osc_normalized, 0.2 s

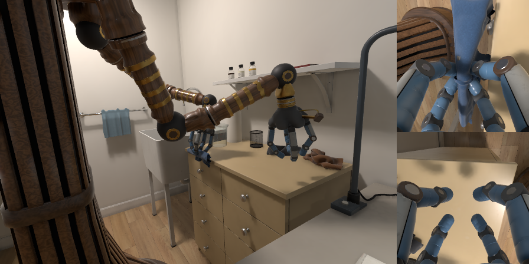R 645 -326 259, 17 0 -99, -69 71 -12, 50, tips 0 -35 179, 35 0 179, 0 35 179, -35 0 179. L 517 158 187, -32 2 -95, 71 66 -23, 19, tips 0 22 178, 19 -2 178, 2 -17 178, -20 2 178. Base. Camera 0 -781 494, 48 86 -18, 86 -50 -7

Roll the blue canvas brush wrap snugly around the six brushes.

[0.000, 0.000, 0.000, 0.000, 0.000, 0.000, 0.48, 0.000, 0.000, 0.000, 0.000, 0.000, 0.000, 0.000, 0.000, 0.000, 0.000, 0.000, 0.000, 0.069, -0.002, -0.002, -0.002, -0.038, 0.000, 0.95, 0.000, 0.000, 0.000, 0.000, 0.000, 0.000, 0.000, 0.000, 0.000, 0.000, 0.000, 0.000, 0.000, 0.000, 0.000]
